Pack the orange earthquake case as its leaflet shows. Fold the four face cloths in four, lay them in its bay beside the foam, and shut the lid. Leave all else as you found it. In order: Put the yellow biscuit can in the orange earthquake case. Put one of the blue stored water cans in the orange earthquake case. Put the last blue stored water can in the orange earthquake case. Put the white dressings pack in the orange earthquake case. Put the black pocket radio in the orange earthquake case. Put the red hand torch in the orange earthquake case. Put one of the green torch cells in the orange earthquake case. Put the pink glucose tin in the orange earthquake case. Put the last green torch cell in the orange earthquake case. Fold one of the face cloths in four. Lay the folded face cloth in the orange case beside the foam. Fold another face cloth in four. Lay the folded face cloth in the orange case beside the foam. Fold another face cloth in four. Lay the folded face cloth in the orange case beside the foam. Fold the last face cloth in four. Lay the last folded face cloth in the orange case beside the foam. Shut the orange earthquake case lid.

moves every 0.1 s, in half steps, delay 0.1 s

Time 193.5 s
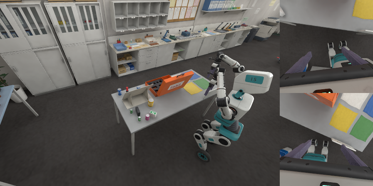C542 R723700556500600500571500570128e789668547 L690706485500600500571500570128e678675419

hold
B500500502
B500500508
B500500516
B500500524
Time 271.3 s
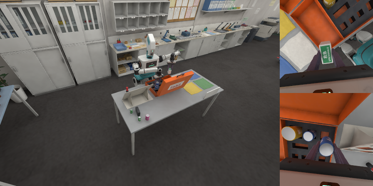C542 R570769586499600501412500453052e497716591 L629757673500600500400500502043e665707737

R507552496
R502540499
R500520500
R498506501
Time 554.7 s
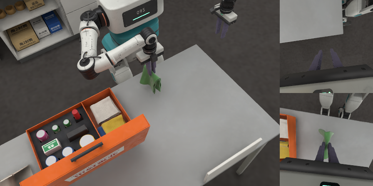C556 R492775463501600500586499551013e425721434 L593776527500600500449500586034e595719602

R433508469503500497500
R433510471501500498500
R431510472501502498500
R431508470503502497500
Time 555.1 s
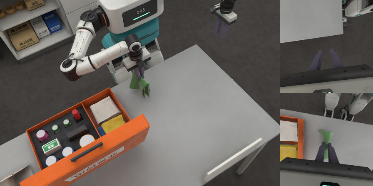C556 R477777456504600502586495551013e405724435 L593776527500600500449500586034e595719602

R432508468503500497500
R434508467503500495500
R435506465503500495500
R437506464505500495500
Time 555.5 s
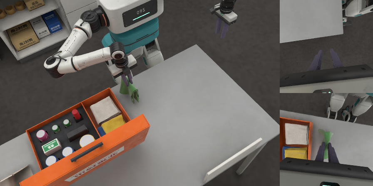C556 R462779449508600504586491551013e385726441 L593776527500600500449500586034e595719602

R439506462505500495500
R439506462504500493500
R439508462504500493500
R437514462503500495500
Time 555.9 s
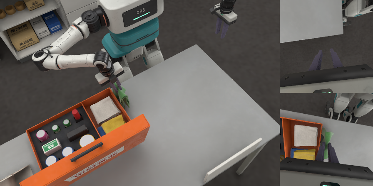C556 R448780441514599508585484550013e368725452 L593776527500600500449500586034e595719602

R439520462503500495500
R441524463503500495500
R442528465501500498500
R442530465501502498500
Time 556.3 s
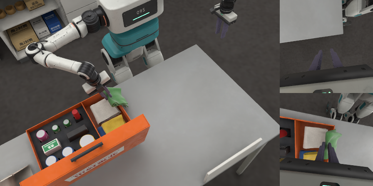C556 R435784433518598511584479550013e358724463 L593776527500600500449500586034e595719602

R444536467501502498504
R449544468500500500500
R458546473497500503500
R466546478
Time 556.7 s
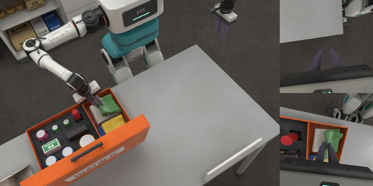C556 R423793426519597512584477550013e354723468 L593776527500600500449500586034e595719602

R474540486497500505500
R483530490497500505504
R493518496
hold
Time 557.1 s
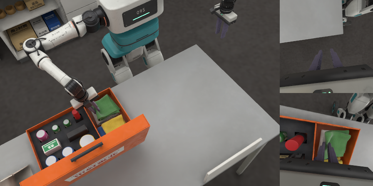C556 R418801424517598510584480550011e354723469 L593776527500600500449500586034e595719602

hold
hold
R500500498500500500520
hold
R500500500
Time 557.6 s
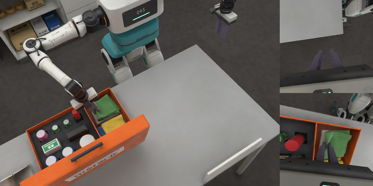C556 R418801423517598510584480550011e354723469 L593776527500600500449500586034e595719602

hold
hold
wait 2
R498498499499500502500
R495496497497500505500
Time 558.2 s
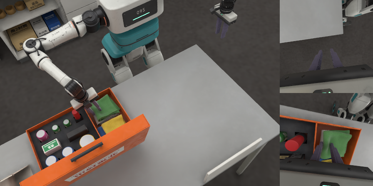C556 R418801423517598510584481550031e354723469 L593776527500600500449500586034e595719602

R492492494496500507500
R488486493496500507500
R485480491494500508500
R488472493494500510500
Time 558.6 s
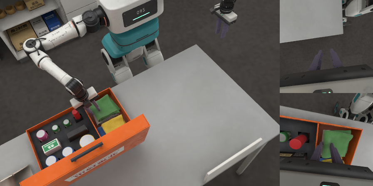C556 R416799422512599507585486550031e354723469 L593776527500600500449500586034e595719602

R491462496495500512500
R500452502495500512500
R515444509493500512500
R529440517494500510500
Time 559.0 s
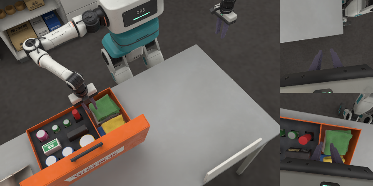C556 R414791421504600503586495551031e354723469 L593776527500600500449500586034e595719602

R541438523
R534452522
R517478512
hold
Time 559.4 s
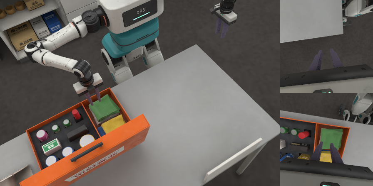C556 R421779425500600499586500551031e358723464 L594776527500600500449500586034e595719602

hold
hold
hold
Re498492500 Le500494500
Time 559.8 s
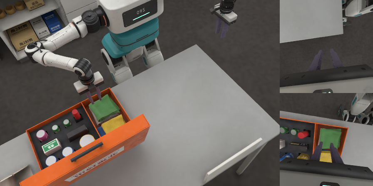C556 R422778426500600500586500551031e358723463 L593776527500600500449500586034e595719602

R500492500 L500492500
R500476498e500476500 L500476500e500476500
R500462500e500462500 L500462500e500460500
R500450500e500452500 L500450500e500452500
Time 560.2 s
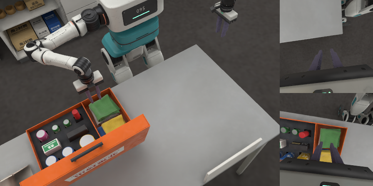C556 R422774426500600500586500551031e358721463 L593772527500600500449500586034e595717602

R500446500e500454500 L500448500e500454498
R500452500e500456500 L500452500e500456498
R500460500e500458500 L500458500e500458500
R500460500e500458500 L500460500e500458500
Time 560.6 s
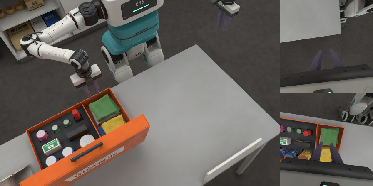C556 R422764426500600500586500551031e358711463 L594762527500600500449500586034e595707602

R500460500e500458500 L500460500e500458500
R500468500e499460502 L500468500e500460502
R500482500e499470502 L500482500e500472502
hold
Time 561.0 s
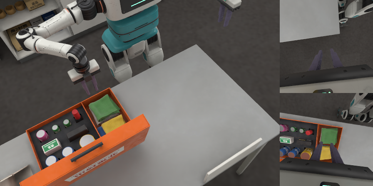C556 R422756426500600500586500551031e358702463 L593754527500600500449500586034e595698602

hold
hold
hold
R500496498500500500493
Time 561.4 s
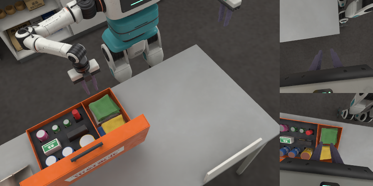C556 R422756426500600500586500551031e358700463 L593754527500600500449500586034e595696602

R500488490497508497500
R501476481496516493500 L500500500
R503462470496524491500
R503452462493530489500
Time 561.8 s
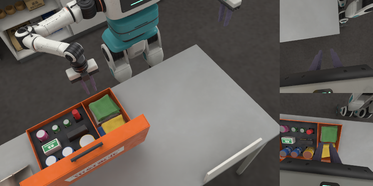C556 R422752423504600498590498544024e357700464 L593754527500600500449500586034e595696602

R502450460493532487500
R502448458491532488500
R502448458491532488500
R502448458493532487500
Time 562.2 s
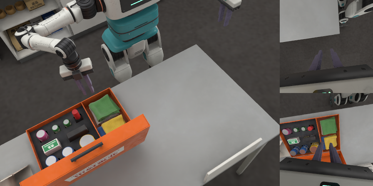C556 R423741414511599490597491521024e358699463 L593754527500600500449500586034e595696602

R502448458493532487500
R502448458491532488500
R502448458491532488500
R500448457491534488500
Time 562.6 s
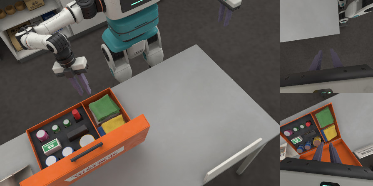C556 R423729405517597481598482498024e360698461 L593754527500600500449500586034e595696602

R500448457493534487500
R501448456493532487500
R503452454491532488500
R503454448491532488500
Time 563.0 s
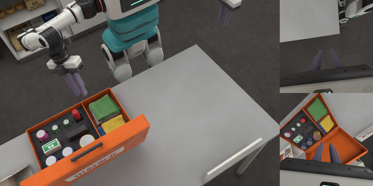C556 R423718395520593471592472474024e363697458 L593754527500600500449500586034e595696602

R507460436494530483500
R511464427495528481500e526490479
R513470420495526481500
R516470416495526479500
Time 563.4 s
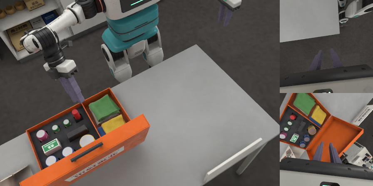C556 R424709381525589462580459456024e368696452 L593754527500600500449500586034e595696602

R517472411495528479500
R517472411495528479500
R517472411495528479500
R515474412495526479500
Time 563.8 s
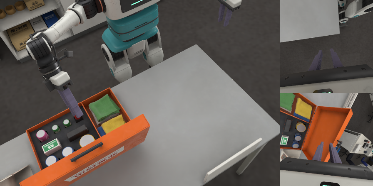C556 R428703362530584455562447442024e378693446 L593754527500600500449500586034e595696602

R515480414493526479500
R516490418493526481500
R518506432495518487500
R519520446497508495500
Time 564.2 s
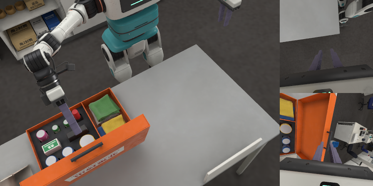C556 R431700344533578446541437434024e389690440 L593754527500600500449500586034e595696602

R516528459
R514526472
R507516486
R503504495
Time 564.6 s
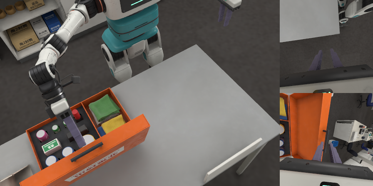C556 R434706336533577445540436434024e397689437 L594754527500600500449500586034e595696602

hold
hold
R503506495
R504514491
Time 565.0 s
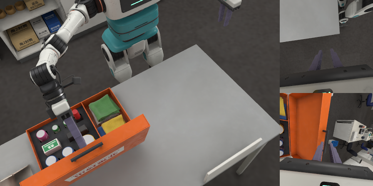C556 R434706336533577445540436434024e397690437 L593754527500600500449500586034e595696602

R509520485
R510524483
R512526483
R512526483
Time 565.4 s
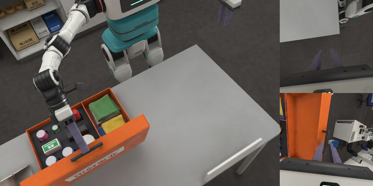C556 R436710332533577445540436434024e400690436 L594754527500600500449500586034e595696602

R509520485
R506512490
R502506493
hold
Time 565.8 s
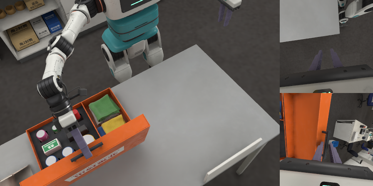C556 R438714330533577445540436434024e403691436 L593754527500600500449500586034e595696602

R500500500
hold
R498500500500500500496
hold
hold
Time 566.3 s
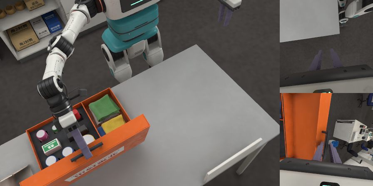C556 R438714330533577445540436434024e404691435 L593754527500600500449500586034e595696602

R500500500500500500496
hold
R500500500500500500496
hold
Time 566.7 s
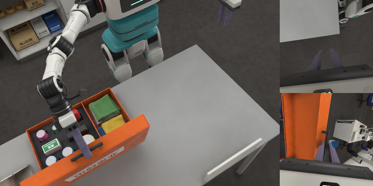C556 R438714330533577445540436434013e404691436 L593754527500600500449500586034e595696602

R500500500500500500496
hold
hold
R500500500500500500500
R500500500500500500497
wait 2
R494496510
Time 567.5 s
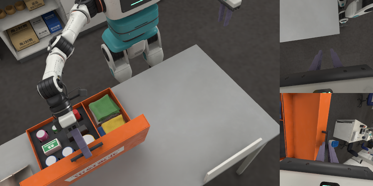C556 R438714330533577445539436434012e404691435 L593754527500600500449500586034e595696602

R487490522498500499500
R477484539
R467482556498500499500
R459482568495498497500
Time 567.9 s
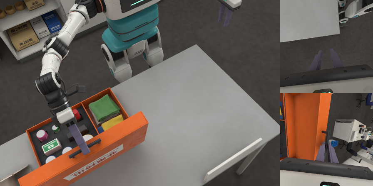C556 R435713334533576444538435435012e395694437 L594754527500600500449500586034e595696602

R453484576495498497500
R450490581498500499500
R449496583498500499500
R447502585498498499500
